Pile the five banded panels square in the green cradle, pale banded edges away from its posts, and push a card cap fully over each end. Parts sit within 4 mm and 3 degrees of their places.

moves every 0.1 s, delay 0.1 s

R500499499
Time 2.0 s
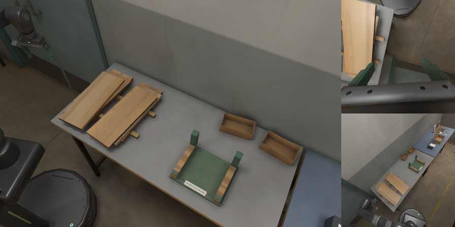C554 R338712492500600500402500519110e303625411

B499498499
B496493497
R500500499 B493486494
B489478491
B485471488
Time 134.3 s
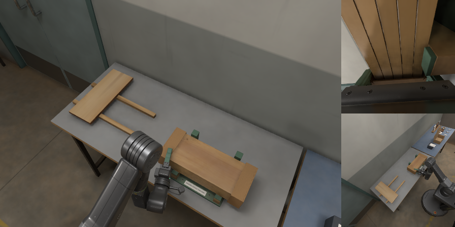C554 R500764385522500597499600500093e478674340

hold
hold
hold
R498499495
R496499489500500499500
R491499480
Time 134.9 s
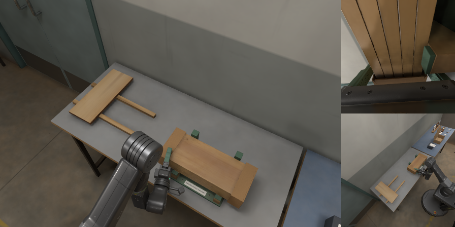C554 R499764383522500597500600500110e478674340

R485498473
R482494470
R481487471
R485476477
R489466484
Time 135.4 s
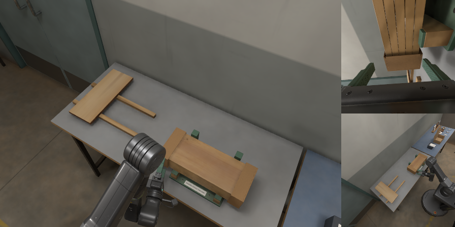C554 R491758368523500597500600500110e479670336

R493459489
R495455493
R497457495
R497462496
R498472497
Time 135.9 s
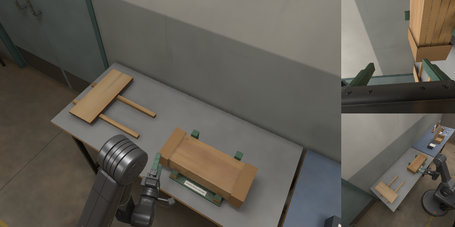C554 R488736364522500597500600500110e466646318

R498482498
R499492499
R499497499
hold
hold
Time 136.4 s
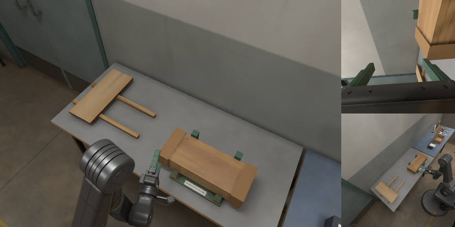C554 R488731364522500597500600500110e462641313

hold
hold
hold
hold
hold
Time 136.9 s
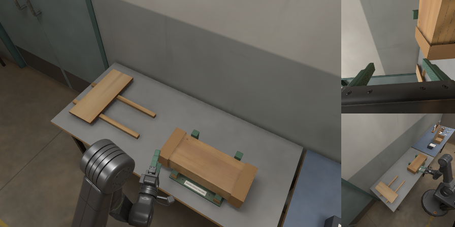C554 R488732364522500597500600500110e462641313

hold
hold
hold
hold
hold
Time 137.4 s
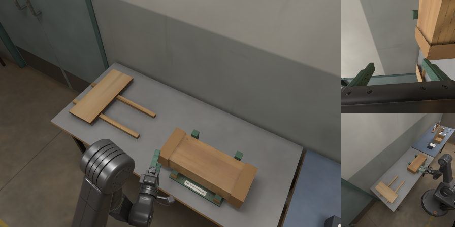C554 R488732364522500597500600500110e462642313

done
